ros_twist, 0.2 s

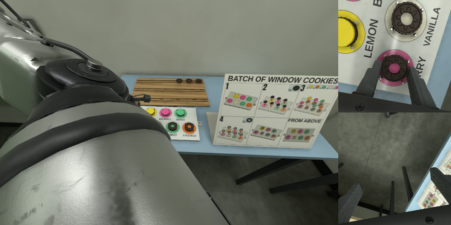R 305 -152 400, 0 0 -100, 0 100 0, 110. L 139 413 36, 16 -11 -98, -58 -82 0, 42. Base. Head 57 50. Camera 82 65 500, 35 54 -77, 84 -54 0

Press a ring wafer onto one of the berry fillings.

right_twist: {linear: {x: 0.000, y: 0.000, z: 0.000}, angular: {x: 0.00, y: 0.00, z: 0.00}}
right_gripper: {position: 0.110}
left_twist: {linear: {x: 0.000, y: 0.000, z: 0.000}, angular: {x: 0.00, y: 0.00, z: 0.00}}
left_gripper: {position: 0.038}
cmd_vel: {linear: {x: 0.000, y: 0.000}, angular: {z: 0.00}}
head: {pan: 0.00, tilt: 0.00}
